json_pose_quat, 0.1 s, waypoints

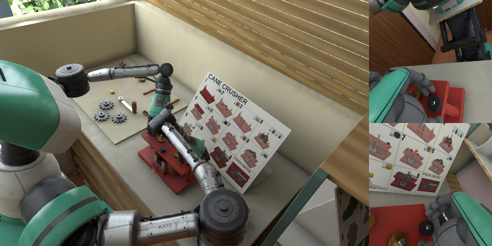R 493 -177 135, 0 0 -100, 70 -71 0, 45, tips 15 16 124, 23 76 125, 6 77 126, -10 40 61, -22 39 56. L 515 28 135, -1 1 -100, 84 55 0, 45, tips 15 -17 124, 23 -77 126, 7 -78 125, -10 -40 62, -21 -40 57. Base. Camera 9 -489 846, 59 44 -68, 66 -74 9
{"right": {"position": [0.493, -0.177, 0.135], "rotation": [0.001, 0.926, 0.378, 0.000], "gripper": 0.045, "thumb": [0.015, 0.016, 0.124], "index": [0.023, 0.076, 0.125], "middle": [0.006, 0.077, 0.126], "ring": [-0.010, 0.040, 0.061], "little": [-0.022, 0.039, 0.056]}, "left": {"position": [0.515, 0.028, 0.135], "rotation": [0.005, -0.476, -0.879, -0.001], "gripper": 0.045, "thumb": [0.015, -0.017, 0.124], "index": [0.023, -0.077, 0.126], "middle": [0.007, -0.078, 0.125], "ring": [-0.010, -0.040, 0.062], "little": [-0.021, -0.040, 0.057]}, "base": [0.000, 0.000, 0.000]}

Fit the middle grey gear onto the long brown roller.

{"right": {"position": [0.493, -0.177, 0.153], "rotation": [-0.002, 0.914, 0.405, 0.000], "thumb": [0.015, 0.015, 0.124], "index": [0.023, 0.076, 0.126], "ring": [-0.010, 0.039, 0.066], "little": [-0.021, 0.039, 0.058]}, "left": {"position": [0.515, 0.028, 0.153], "rotation": [0.006, -0.439, -0.898, -0.001], "gripper": 0.044, "middle": [0.007, -0.077, 0.126], "ring": [-0.010, -0.039, 0.066], "little": [-0.021, -0.039, 0.058]}}
